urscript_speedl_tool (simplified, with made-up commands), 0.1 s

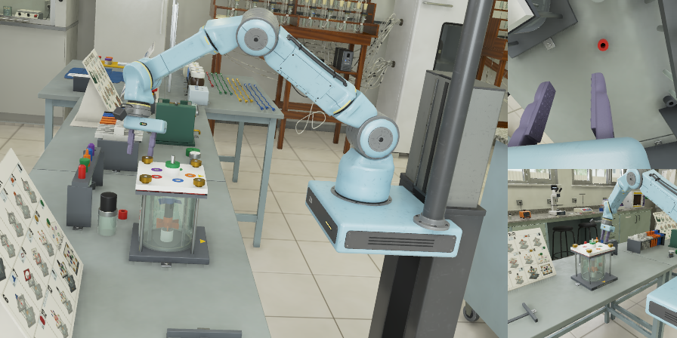R -264 451 1508, -2 96 -29, -100 1 9, 42. Base. Camera 1421, 4 29 96, 99 -12 0

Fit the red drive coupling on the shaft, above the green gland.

speedl(in_tool([-0.110, 0.105, 0.241, -0.13, 0.13, 0.19]), a=5)
rq_move(106)
set_base([0.000, 0.000, 0.00])
